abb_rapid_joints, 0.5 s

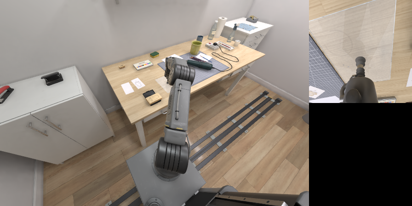R joints 44 58 14 61 -14 62 -30, 561 -368 799, 0 0 -100, 0 100 0, 0. Torso joints 391. Base. Camera 4 112 1440, 53 -32 -79, -52 -85 0
MoveAbsJ [43.8,57.8,14.4,61.3,-13.7,62.4,-29.5], vmax, fine, tool0;
g_MoveTo 0.0;
Set_torso [391.4];
Set_base [0.0,0.0,0.0];

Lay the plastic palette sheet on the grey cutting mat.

MoveAbsJ [43.9,58.0,14.4,60.9,-13.7,62.6,-29.7], vmax, fine, tool0;
Set_base [0.0,-21.3,0.0];
